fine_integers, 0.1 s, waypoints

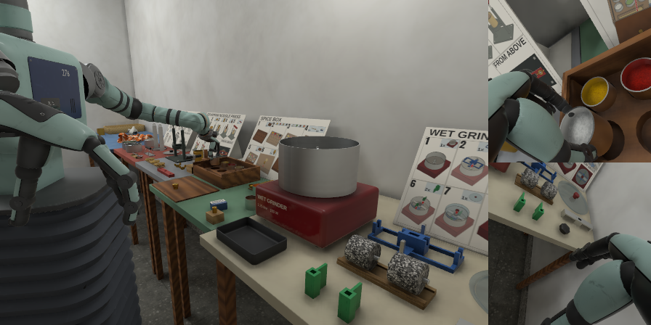R 310 -427 261, 0 0 -100, 100 0 0, 81, tips 13 -10 103, 18 89 104, 3 90 105. L 428 582 82, 0 -1 -100, -50 -87 0, 25, tips 12 -13 104, 12 -64 105, 6 -38 53. Base. Camera 445 -671 364, 10 97 -24, 99 -10 -2
31001,-42732,26135,-22189,-22200,4,8060,1259,-1033,10330,1784,8897,10428,338,8962,10529,42783,58189,8243,30299,-8108,35,2475,1203,-1327,10433,1195,-6363,10513,557,-3760,5260,0,0,0

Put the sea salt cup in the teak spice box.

30992,-42819,26114,-22193,-22205,-9,8060,1258,-1031,10331,1785,8896,10429,337,8961,10529,42788,58120,7384,30339,-8139,44,969,1296,-3144,10119,1432,-4562,10112,560,-3740,5299,-15,-30,-10
